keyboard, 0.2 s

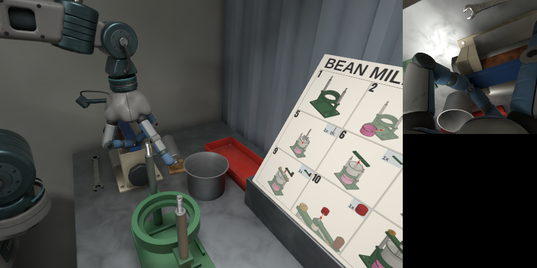R -174 317 509, 0 100 0, 62 0 78, 10, tips 0 -14 128, 124 0 139, 0 14 128, -124 0 138. Base. Camera 431, -1 48 88, 100 2 0

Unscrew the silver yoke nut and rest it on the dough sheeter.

> q21 x2 thumb 0 -1 -1 middle 0 -1 -2 ring 1 0 0
